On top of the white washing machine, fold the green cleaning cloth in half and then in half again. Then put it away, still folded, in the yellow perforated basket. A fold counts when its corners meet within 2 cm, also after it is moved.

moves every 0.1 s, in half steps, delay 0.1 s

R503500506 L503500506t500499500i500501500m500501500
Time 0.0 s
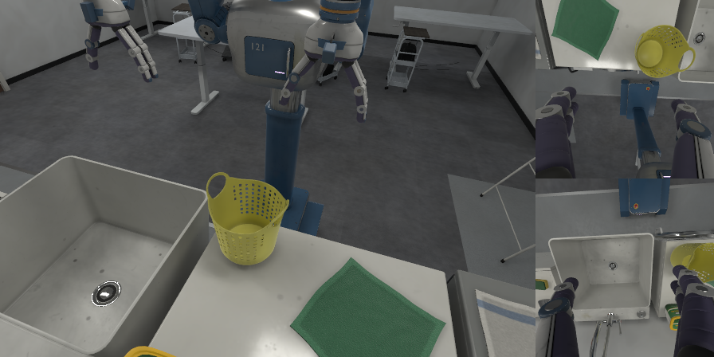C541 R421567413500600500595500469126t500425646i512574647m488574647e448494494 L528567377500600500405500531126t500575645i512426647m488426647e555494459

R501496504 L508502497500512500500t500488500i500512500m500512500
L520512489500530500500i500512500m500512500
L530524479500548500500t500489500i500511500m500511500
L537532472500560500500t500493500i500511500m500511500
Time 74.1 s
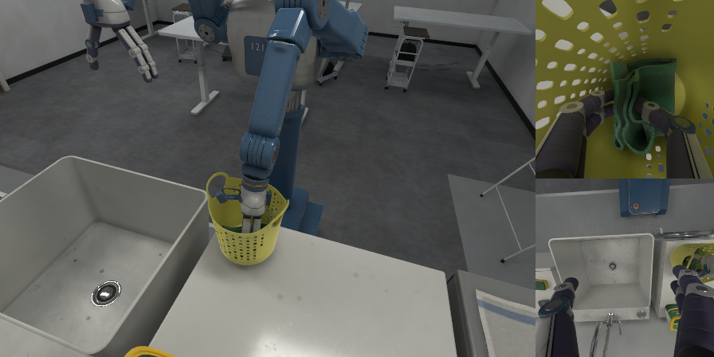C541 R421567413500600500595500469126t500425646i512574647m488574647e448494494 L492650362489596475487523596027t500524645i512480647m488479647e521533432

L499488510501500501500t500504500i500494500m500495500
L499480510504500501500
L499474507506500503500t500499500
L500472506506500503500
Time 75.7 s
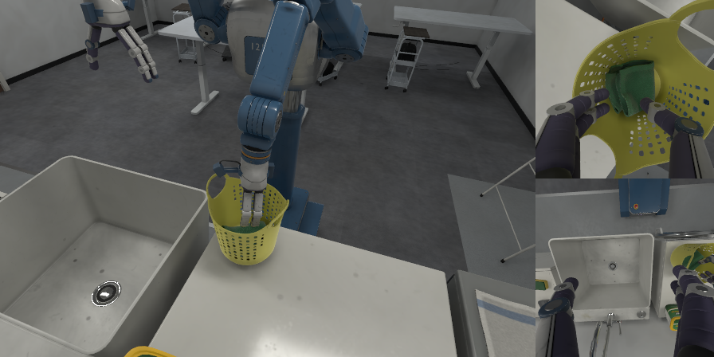C541 R421567413500600500595500469126t500425646i512574647m488574647e448494494 L493627365490599488487511599042t500530645i512471647m488471647e525522437

L506432517506500500500
L507432516504500501500
L507438516504500501500
L508444514
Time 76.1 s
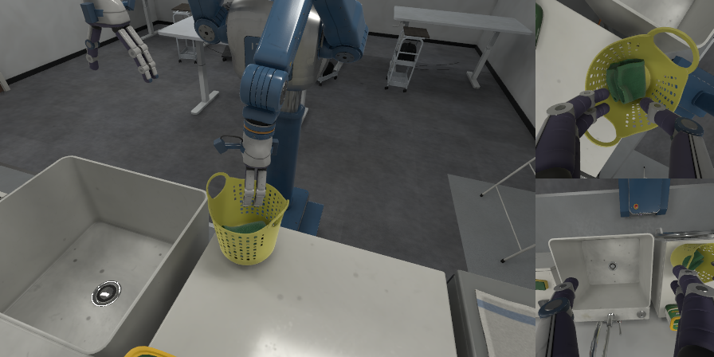C541 R421567413500600500595500469126t500425646i512574647m488574647e448494494 L494613367489599492486507599042t500530645i512471647m488471647e528515442

L507452513503502500500
L506458511
L504466510503500500500
L504474510
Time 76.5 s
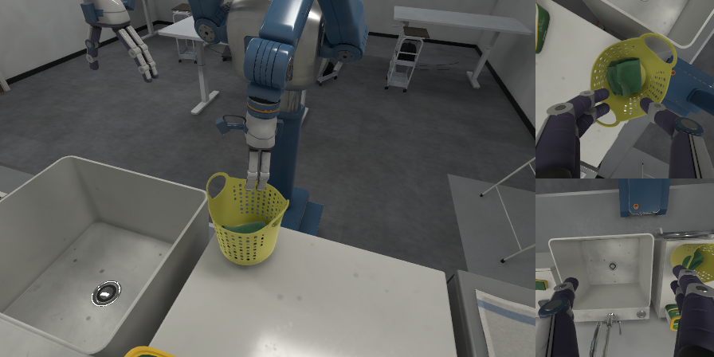C541 R421567413500600500595500469126t500425646i512574647m488574647e448494494 L495604369489599493487505599042t500530645i512471647m488471647e530510446

L503484508
hold
L500498506
hold
L499502504t500506500i500495500m500494500
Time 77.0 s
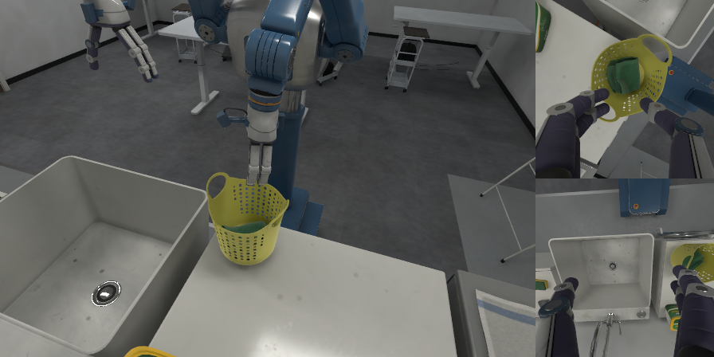C541 R421567413500600500595500469126t500425646i512574647m488574647e448494494 L496601369489599494487505599042t500530645i512471647m488471647e531509447

L494514506499504501500t500518500i500483500m500482500
L490530507497508503500t500526500i500474500m500474500
L487542507496510504500
L487548507496510504500
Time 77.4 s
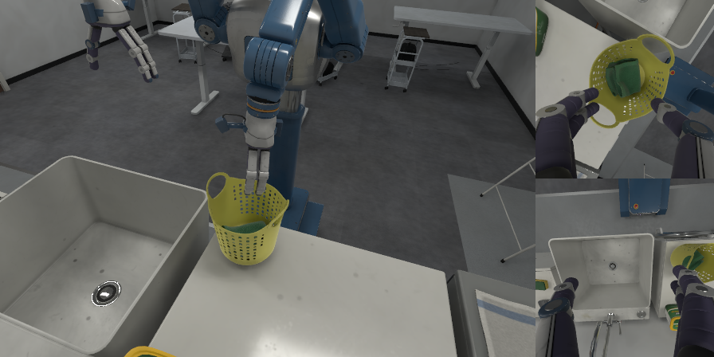C541 R421567413500600500595500469126t500425646i512574647m488574647e448494494 L495606369488599493490505599081t500550646i512452647m488452647e530510446

L489550508496510504500
L492550508496510504500
L494548506496510504500
L496548504496510504500
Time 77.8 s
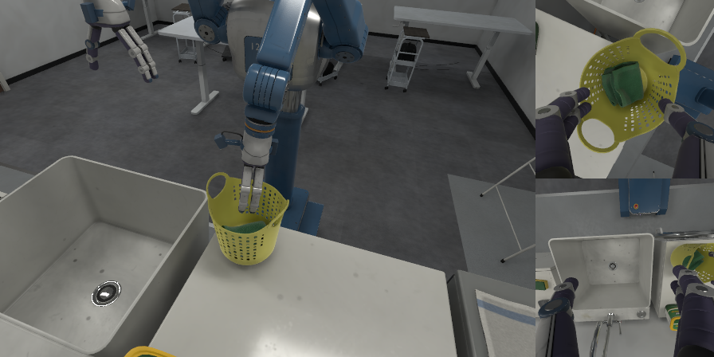C541 R421567413500600500595500469126t500425646i512574647m488574647e448494494 L492617369485598491496508600095t500557646i512444647m488445647e527514444

L499550504494508503500
L499550504494508503500
L499550504493508501500
L499548504494506500500
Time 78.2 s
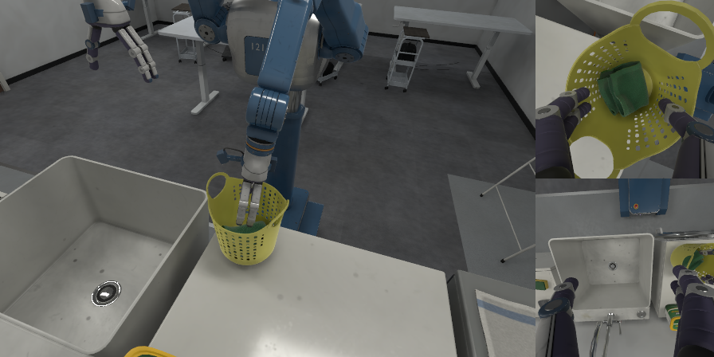C541 R421567413500600500595500469126t500425646i512574647m488574647e448494494 L492628369483598489502512599095t500557646i512444647m488445647e526518440

L500546506496506501500
L500544506496506501500
L500536506496506501500
L500526506
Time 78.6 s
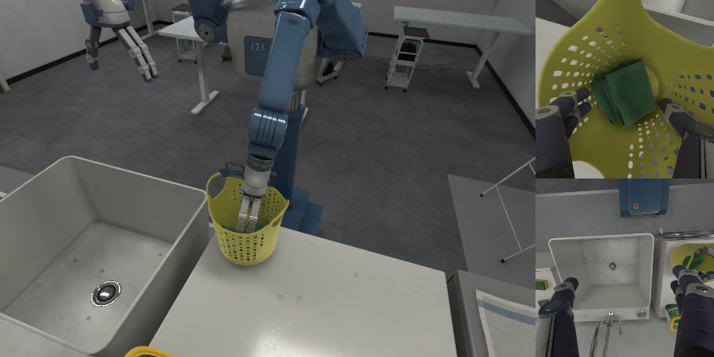C541 R421567413500600500595500469126t500425646i512574647m488574647e448494494 L492638369482597486506515599095t500557646i512444647m488445647e525523437

L499514507499502501500
hold
hold
hold
L500508506499488499500t500499500i500501500m500501500
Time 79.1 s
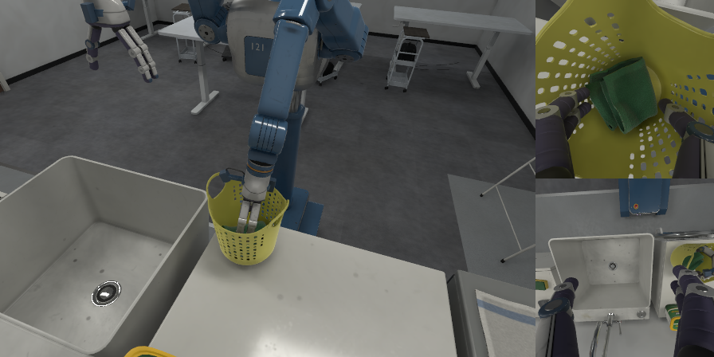C541 R421567413500600500595500469126t500425646i512574647m488574647e448494494 L492641368482597485507516598095t500557646i512444647m488445647e524525435

L501518504499478499500
L500526506499474499500
L500526506497476500500
L500526508497478500500
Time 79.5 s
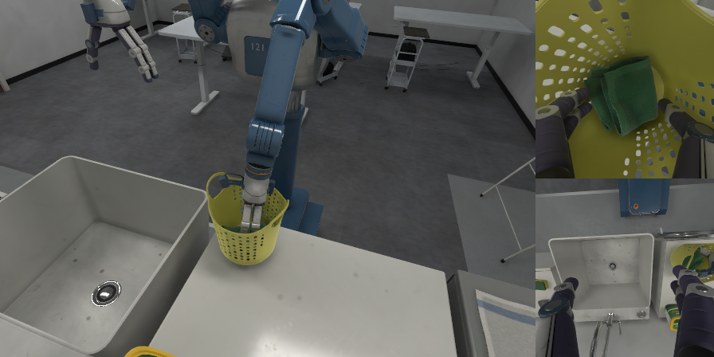C541 R421567413500600500595500469126t500425646i512574647m488574647e448494494 L492644368485597482495517598093t500556645i512445647m488445647e522527435

L499524510497484500500
L499522510497490500500
L499518510497496500500
L500514508
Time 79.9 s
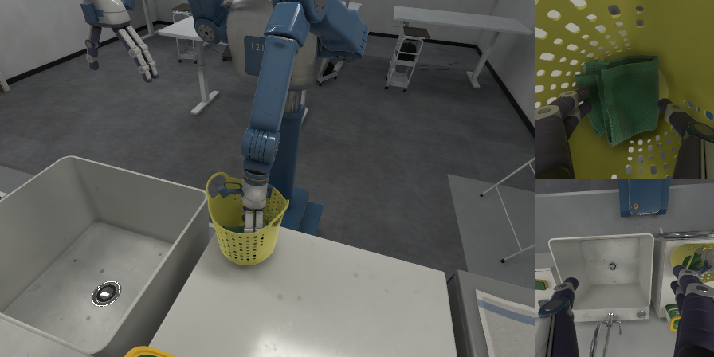C541 R421567413500600500595500469126t500425646i512574647m488574647e448494494 L492649368488597479483519597093t500556645i512445647m488445647e520531435

L500508506
L500504503
L501504504
L500504506501504501500
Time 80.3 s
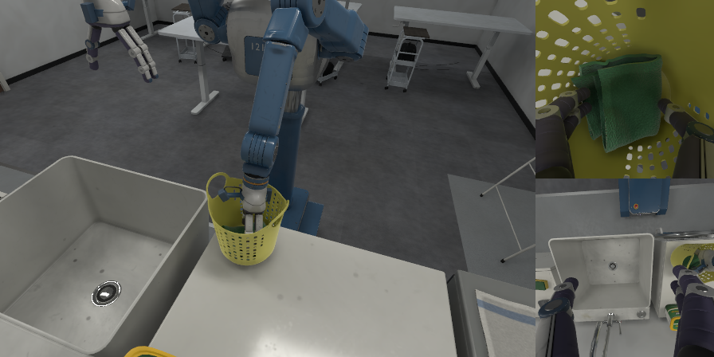C541 R421567413500600500595500469126t500425646i512574647m488574647e448494494 L492653368489597478482520596093t500556645i512445647m488445647e520532434

L499504507501508501500
L497506508503510500500
L497506508504510501500
L499504507504510501500
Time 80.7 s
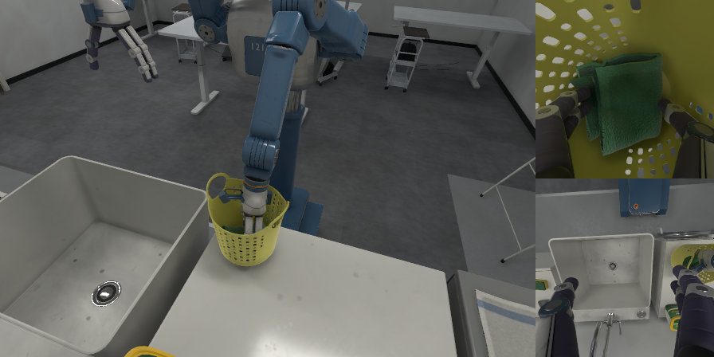C541 R421567413500600500595500469126t500425646i512574647m488574647e448494494 L492654367488597479485519597093t500556645i512445647m488445647e520534432

L500504508504512501500
L499506510504512501500
L499504510504510501500
hold
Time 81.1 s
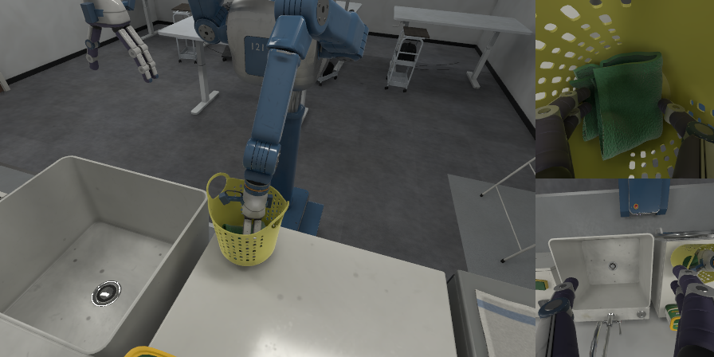C541 R421567413500600500595500469126t500425646i512574647m488574647e448494494 L492656368487598483493516598093t500556646i512445647m488445647e521535431

L499500507501502501500
hold
Li500501500
hold
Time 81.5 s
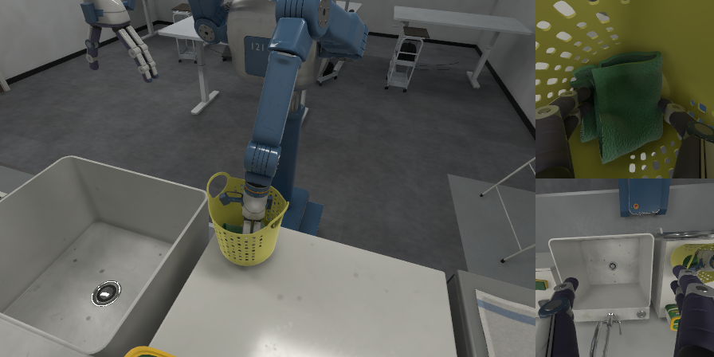C541 R421567413500600500595500469126t500425646i512574647m488574647e448494494 L492656368486598485495515599093t500556646i512446647m488445647e522536430

hold
hold
L499498504
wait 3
L496496504507496504500t500488500i500512500m500511500
L494494503516490507500
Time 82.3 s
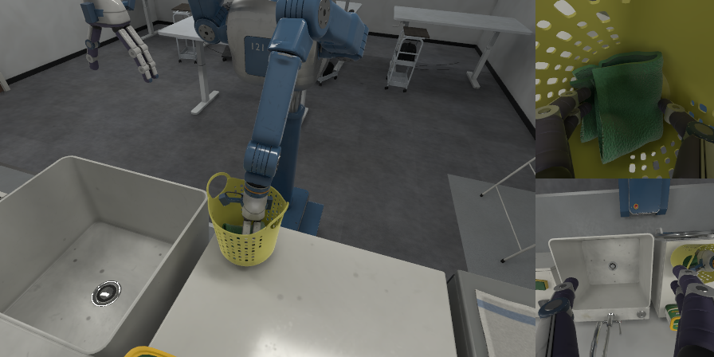C541 R421567413500600500595500469126t500425646i512574647m488574647e448494494 L492657368486598485496515599093t500556646i512446647m488445647e522536430

L494494503520486509500i500512500m500511500
L496494501518486507500t500495500i500512500m500512500
L496492501517486509500t500496500i500512500m500512500
L497494503514486509500t500495500i500511500m500512500
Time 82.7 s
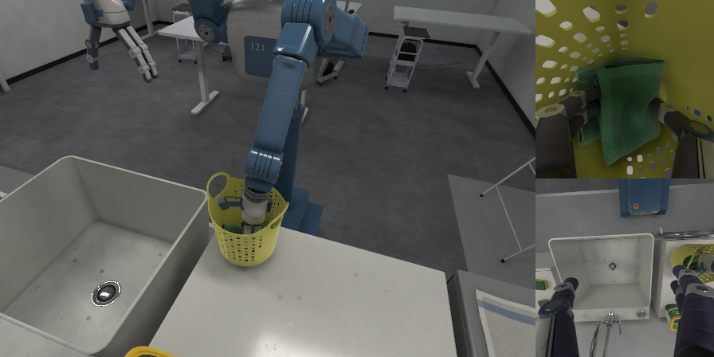C541 R421567412500600500595500469126t500425646i512574647m488574647e448494494 L491656367483598494488504599070t500545646i512458647m488457647e525538427

L496496504508488508500t500491500i500505500m500505500
L497496503504490507500t500488500i500504500m500505500
L497496503501492504500t500497499i500503499m500503499
Lt500496499i500507499m500507499
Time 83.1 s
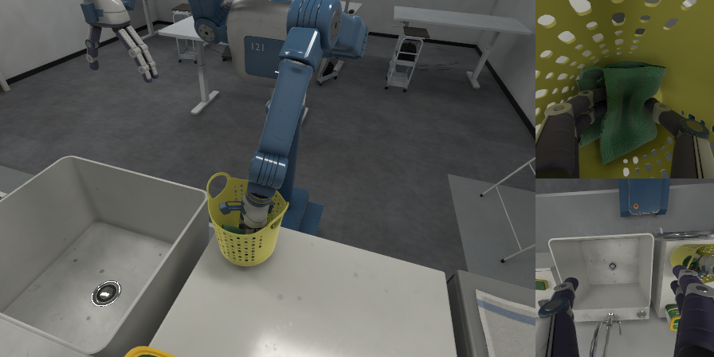C541 R421567413500600500595500469126t500425646i512574647m488574647e448494494 L490655367478598500477494597050t500535646i512469647m488468647e528540424

L499498504t500497499i500508499m500507499
hold
L501498504t500496500i500504500m500505500
L501498504i500503500
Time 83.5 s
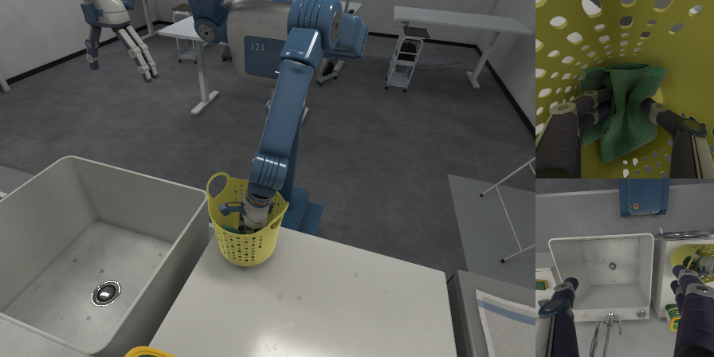C541 R421567413500600500595500469126t500425646i512574647m488574647e448494494 L490655366477597500475494597039t500532645i512476646m488475646e528540424

hold
L499498504m500502500
L500496503
hold
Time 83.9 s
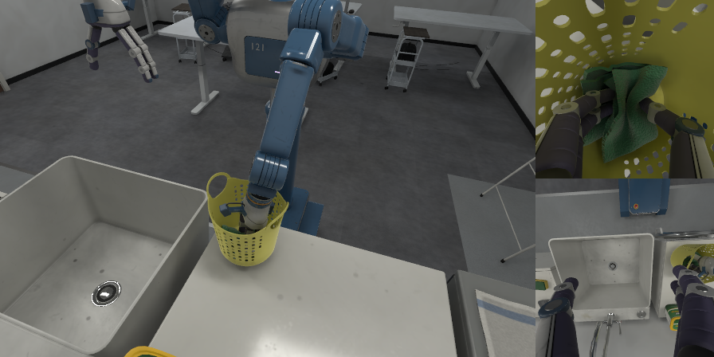C541 R421567413500600500595500469126t500425646i512574647m488574647e448494494 L490655366477597500475494597034t500529645i512479646m488478646e528541424

hold
L500498506
Lt500501500
L500498506
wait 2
L497494508490500499500i500499501m500499501
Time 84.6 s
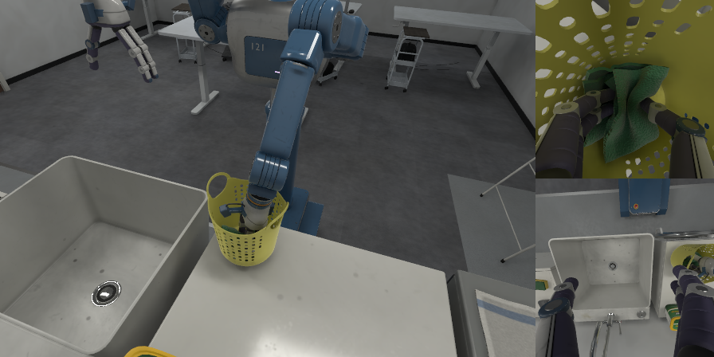C541 R421567413500600500595500469126t500425646i512574647m488574647e448494494 L490655365477597500475494597034t500530645i512479646m488479646e528541424

L497490511479500496500t500502501i500494501m500494501
L496488510472500494500t500504501i500489501m500490501
L497486508470500496500t500504500i500489500m500489500
L499486507473502499500t500503500i500492500
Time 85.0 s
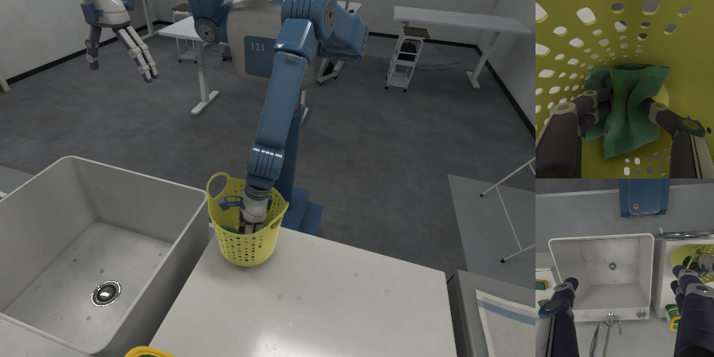C541 R421567413500600500595500469126t500425646i512574647m488574647e448494494 L490654365481597485475510596044t500533646i512472647m488472647e525536428

L501488507477502500500
L503490508480502500500
L504490510484502501500
L503492511490502501500
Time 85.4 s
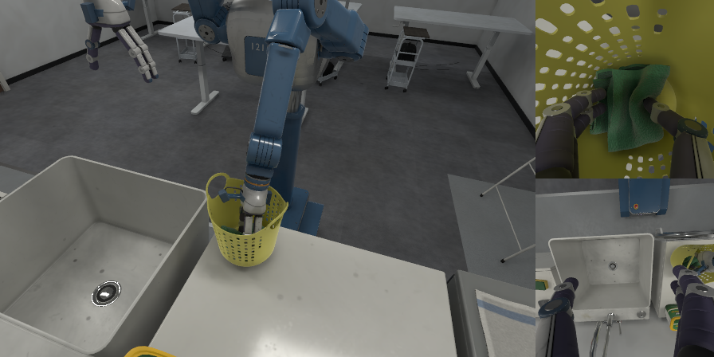C541 R421567412500600501595500469126t500425646i512574647m488574647e448494494 L490652364482594470476526594052t500535646i512467647m488466647e520532433

hold
hold
hold
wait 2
L504496516
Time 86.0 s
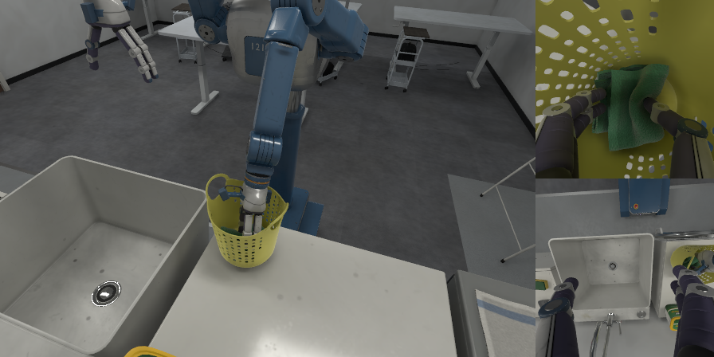C541 R421567412500600500595500469126t500425646i512574647m488574647e448494494 L490651364482593467476528593052t500535646i512466647m488466647e519532434

hold
L504498516
hold
hold
L501496516503498500500t500506500i500494500m500494500
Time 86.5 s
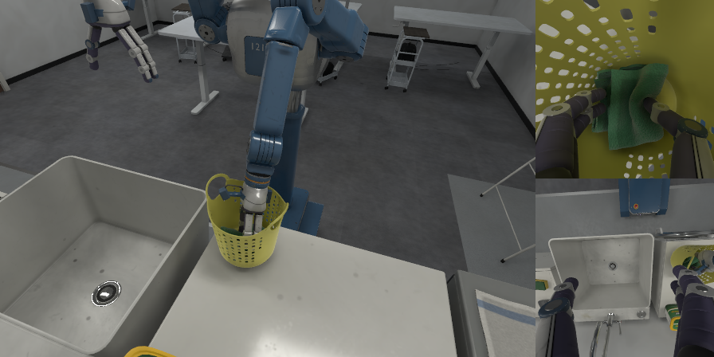C541 R421567413500600500595500469126t500425646i512574647m488574647e448494494 L490651364482593467476528593052t500535646i512466647m488466647e519531435

L500496517506494500500t500516500i500484500m500484500
L501494516507492499500
L504496513508492497500
L506496514508492497500
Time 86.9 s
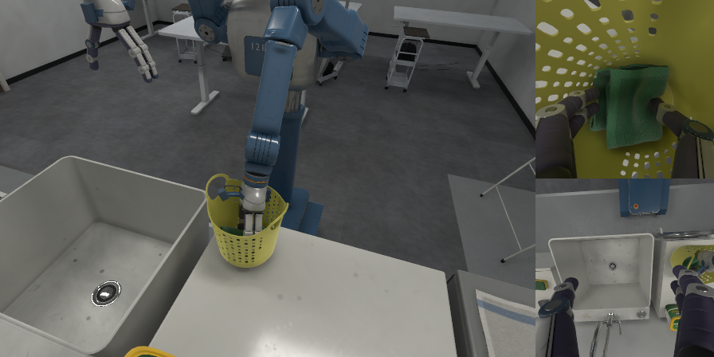C541 R421567413500600500595500469126t500425646i512574647m488574647e448494494 L490651365484594469473526593076t500548646i512455647m488454647e519531435

L506496514508494497500i500498500
L504496513507494499500
L503498511506494497500
L501500510506496497500
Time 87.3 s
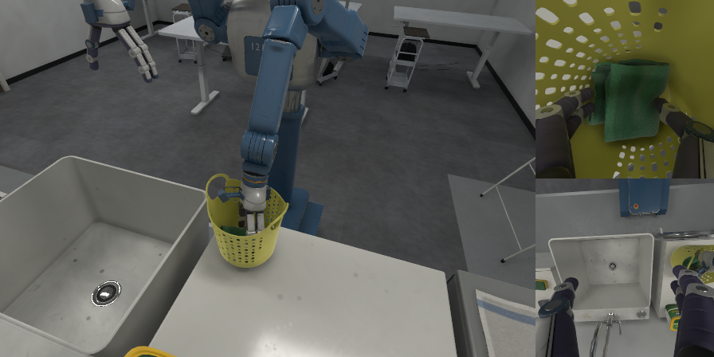C541 R421567412500600500595500469126t500425646i512574647m488574647e448494494 L491651366488596474469522593083t500551646i512451647m488450647e519531435

L501502510507496499500
L500506508504496499500
L499508510503498497500
hold
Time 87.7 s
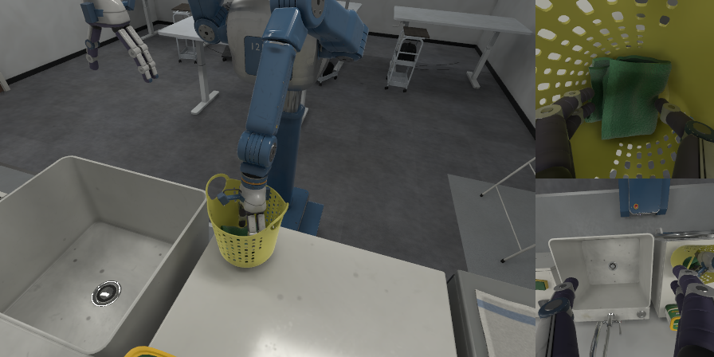C541 R421567413500600500595500469126t500425646i512574647m488574647e448494494 L492652367492597477465519592083t500551646i512450647m488450647e519533434

hold
hold
hold
hold
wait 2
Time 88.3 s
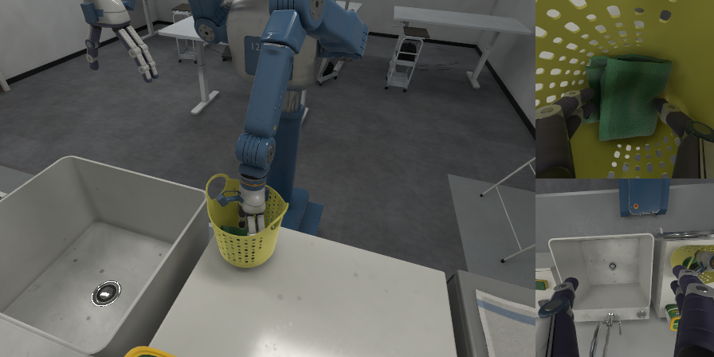C541 R421567413500600500595500469126t500425646i512574647m488574647e448494494 L492653367493597478465519592083t500551646i512450647m488450647e519534434

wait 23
L499500507
L500506506
L500512506501500499500
L500514506506500497500
L499512507510500499500
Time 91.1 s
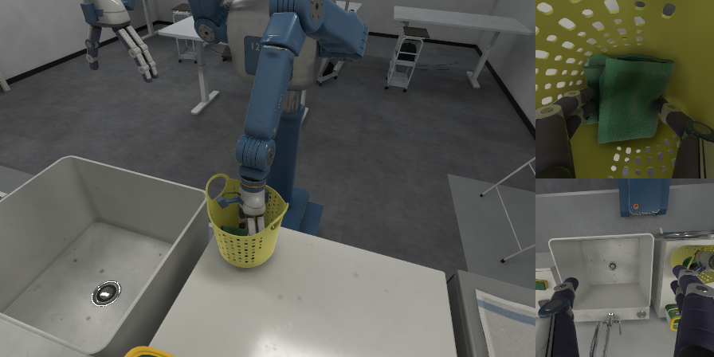C541 R421567413500600500595500469126t500425646i512574647m488574647e448494494 L492655367493597478465518592083t500551646i512450647m488450647e519535433

L499508507516500501500
L499504507517500503500
L499500510518502504500
L499496510518504507500
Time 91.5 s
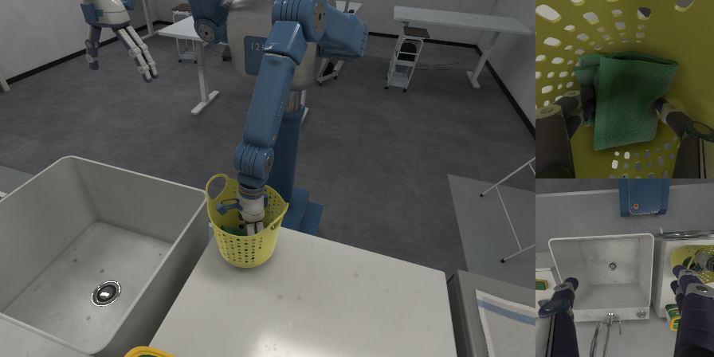C541 R421567413500600500595500469126t500425646i512574647m488574647e448494494 L492657367494599487465510593083t500551646i512450647m488450647e520539430

L497494511518506507500
L496490513518506507500
L494486511518508507500
L496486510518508507500
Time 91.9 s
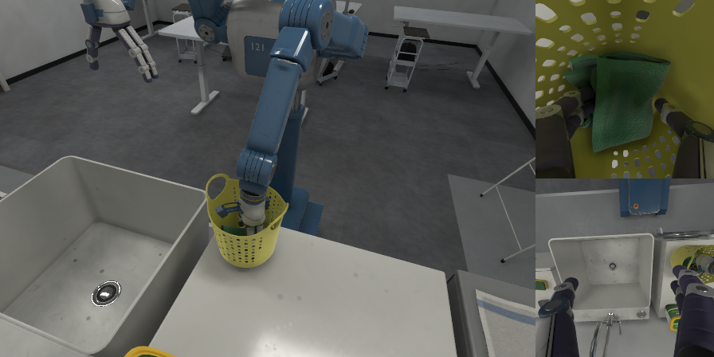C541 R421567413500600500595500469126t500425646i512574647m488574647e448494494 L491656368490599501468496595084t500551646i512450647m488450647e524541426

L497484508518510507500
L497484508514510506500
L499488507508506503500
hold
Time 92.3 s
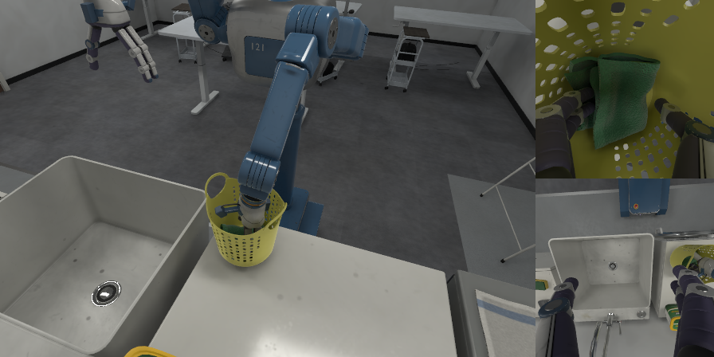C541 R421567413500600500595500469126t500425646i512574647m488574647e448494494 L491654369486598513474484595084t500551646i512450647m488450647e527544423

hold
hold
L507500501t500487500i500511500m500511500
L514502497
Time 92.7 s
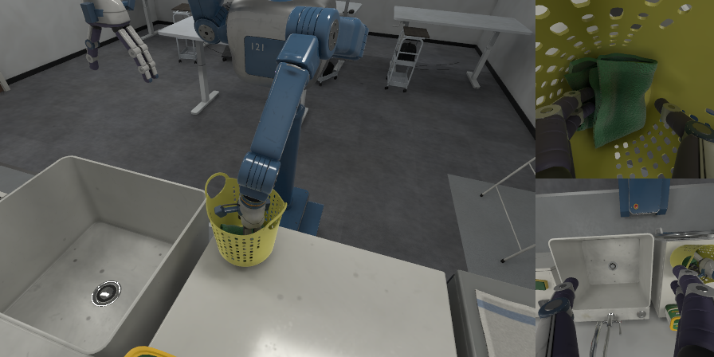C541 R421567413500600500595500469126t500425646i512574647m488574647e448494494 L491653369486598515475482595083t500551646i512450647m488450647e527544423

L518504499500498500500i500511500m500511500
L517504503500498497500i500512500m500512500
L513502507500496497500t500489500i500512500m500512500
L507498510501496499500t500489500i500512500m500512500
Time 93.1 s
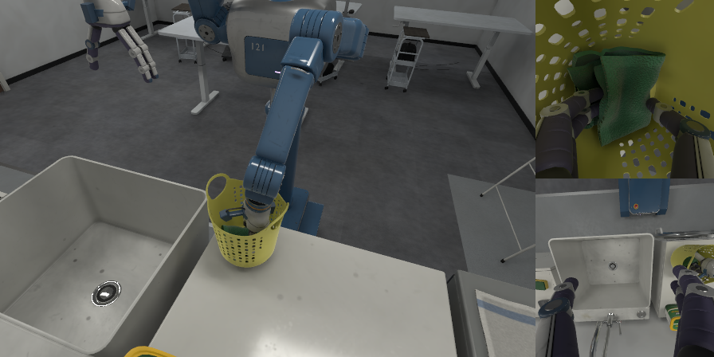C541 R421567412500600500595500469126t500425646i512574647m488574647e448494494 L494654368487598515474482595056t500538646i512465647m488465647e529545422

L504496510t500490500i500506500m500506500
L503494508i500505500m500505500
L501492507499500501500t500496499i500504499m500504499
L499490507t500494498i500506498m500506498
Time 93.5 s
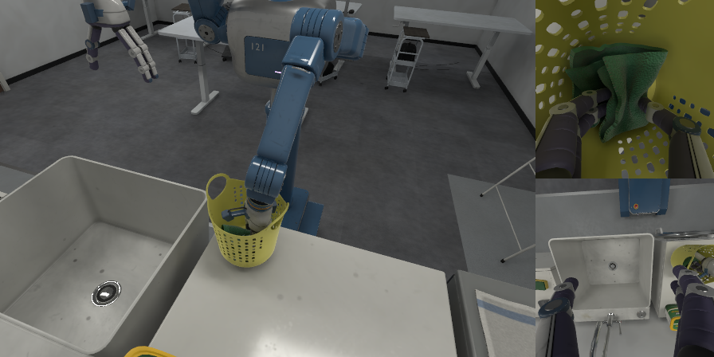C541 R421567413500600500595500469126t500425646i512574647m488574647e448494494 L495654368487598516472481594036t500527646i512474647m488474647e529545422

L497490506497500500500i500505499m500505499
L497490506t500498500i500502500m500502500
L499490504496502499500
L500490503494504500500
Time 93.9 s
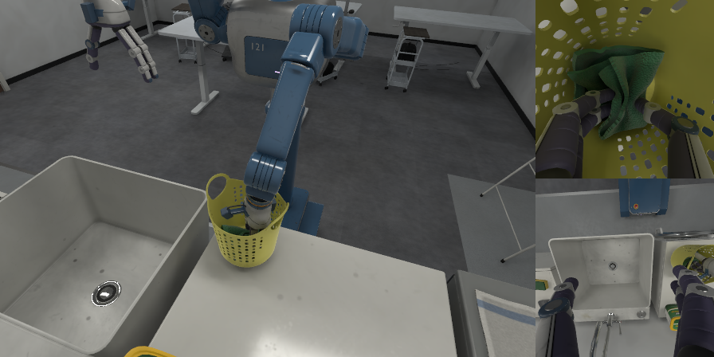C541 R421567413500600500595500469126t500425646i512574647m488574647e448494494 L494653368488598514472483594027t500523645i512478646m488478646e529543423

L500492503494504500500
L500492503496502499500
L499492504496502499500
L499492504497504500500
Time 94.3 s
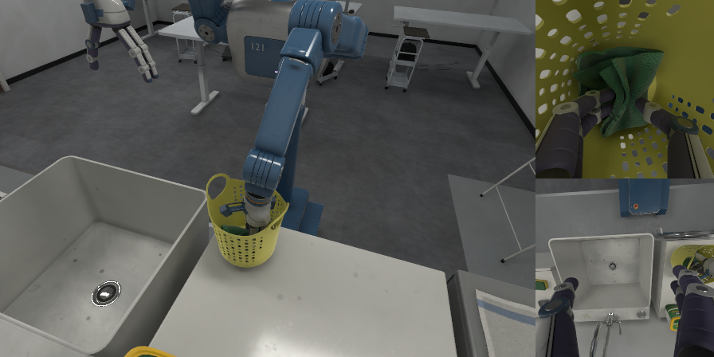C541 R421567413500600500595500469126t500425646i512574647m488574647e448494494 L494652368489599511473487595028t500523645i512478646m488478646e528541424

L499496504497504500500
L500498506
Lt500501500
hold
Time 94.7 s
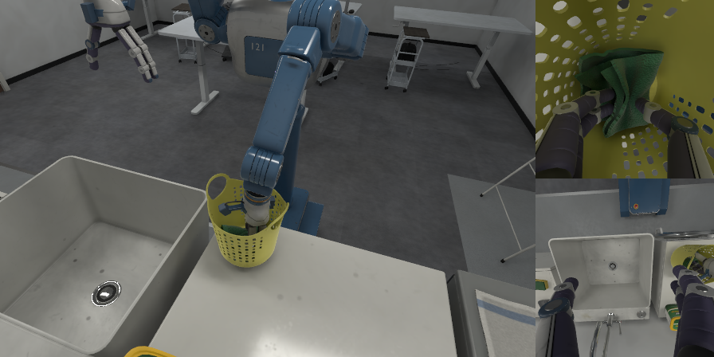C541 R421567413500600500595500469126t500425646i512574647m488574647e448494494 L494651367490599509475489596028t500524645i512478646m488478646e527541424

hold
L499498504504500499500t500497500i500502500m500502500
L499498501510500496500t500493498i500505499m500505499
L501498501510502496500t500492498i500506499m500506499
L503500503507502496500t500493498i500506499m500506499
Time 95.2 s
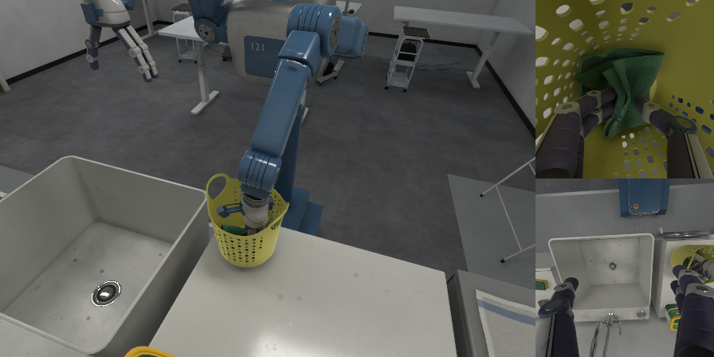C541 R421567413500600500595500469126t500425646i512574647m488574647e448494494 L494651367492599513475485596022t500520644i512481646m488481646e527543423

Lt500495499m500505499
L500498508t500496499i500504499m500504499
L500496508499500501500t500497500m500503500
L500494506496500501500t500497500i500503500m500503500
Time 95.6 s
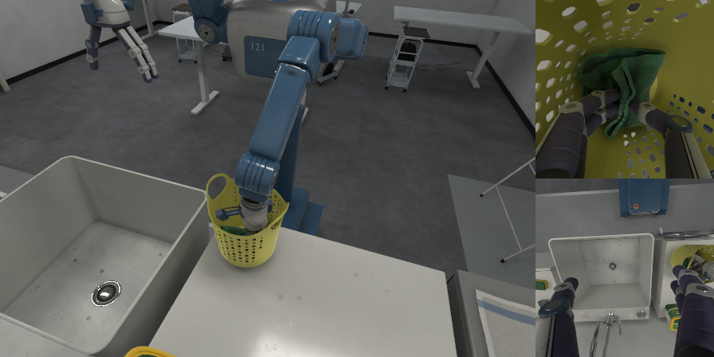C541 R421567413500600500595500469126t500425646i512574647m488574647e448494494 L494651366493599515475484595010t500514643i512486645m488486645e528546422

L501494504496500501500i500503500
L500494506494500503500t500497500i500503500m500503500
L499494504493500501500i500503500m500503500
Lt500497499m500503499
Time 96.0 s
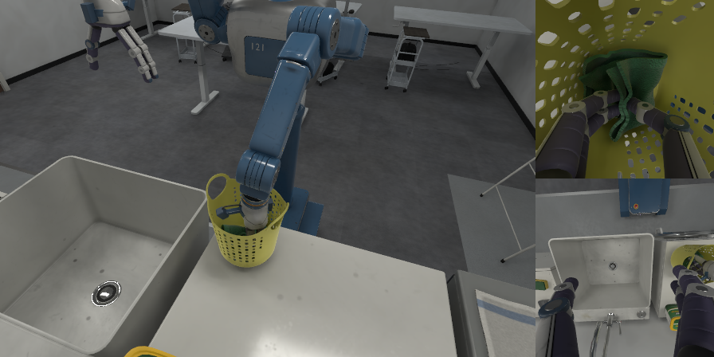C541 R421567412500600500595500469126t500425646i512574647m488574647e448494494 L494651366492599512475487596005t500511643i512489645m488489645e527544423

L500496506t500497499i500503499m500503499
Li500503499m500503499
Lt500497499i500503499
hold
Lm500503499
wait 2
L501490504497500500500
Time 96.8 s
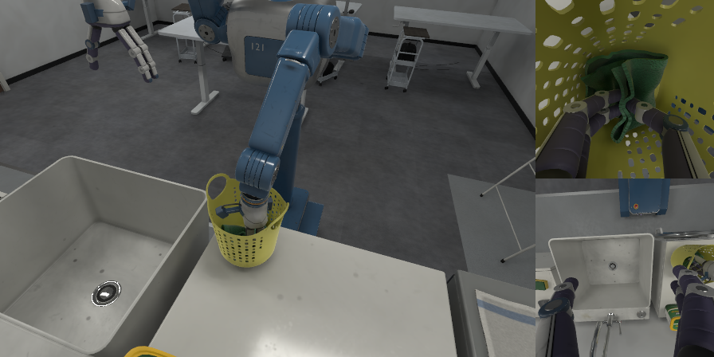C541 R421567413500600500595500469126t500425646i512574647m488574647e448494494 L494651365493599510475488596003t500510643i512490645m488490645e527543423

L501480504494500500500
L500474506493502499500
L500474506493502499500t500497499
L499478504493500499500
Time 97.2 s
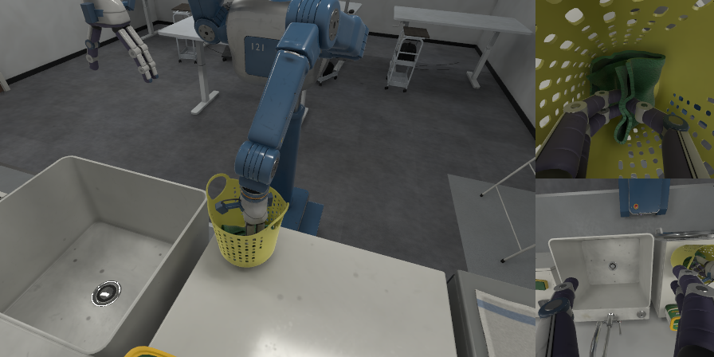C541 R421567413500600500595500469126t500425646i512574647m488574647e448494494 L494647365494600507475492597003t500510643i512490645m488490645e527540425

L499476504494500500500
L500476506494500500500i500503499
L500476506494500500500
L499476507494500500500
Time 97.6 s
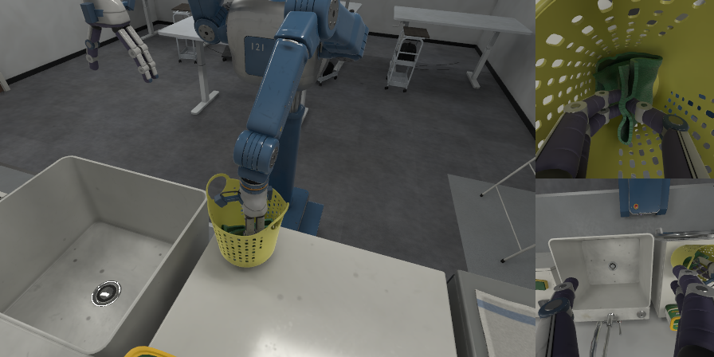C541 R421567412500600501595500469126t500425646i512574647m488574647e448494494 L494643364494600502475497597002t500510643i512490645m488490645e526536427

L499476507494500500500t500497499
L499478504494502500500
L499476504494502500500
L500478506494500500500
